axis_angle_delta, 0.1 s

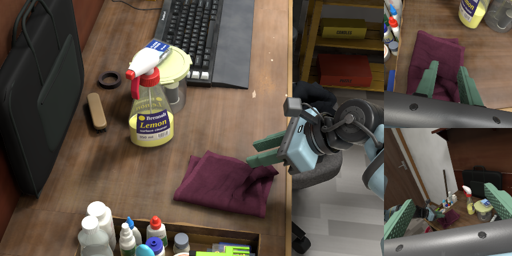R 409 -59 506, 16 98 -7, 99 -16 -2, 110. L 333 390 99, 71 28 -64, 36 -93 -1, 32. Camera -31 969 852, 47 -52 -71, -74 -67 0

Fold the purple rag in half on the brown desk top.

right position: 0.0 0.0 0.0
left position: 0.2 0.0 -0.1
